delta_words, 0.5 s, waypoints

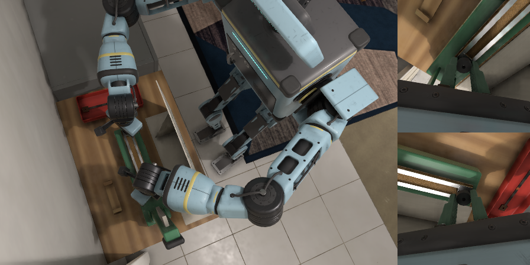R -104 1157 378, 0 100 -1, -78 1 63, 25. L -17 1157 169, 1 100 -2, 63 1 78, 25. Base. Camera 1264, 12 94 31, 99 -12 0

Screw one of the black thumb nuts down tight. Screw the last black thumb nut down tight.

R up 2 tipaway 1 cw 64 tipright 1 close 25 L up 2 tipaway 1 cw 64 tipright 2 close 25 B500500500
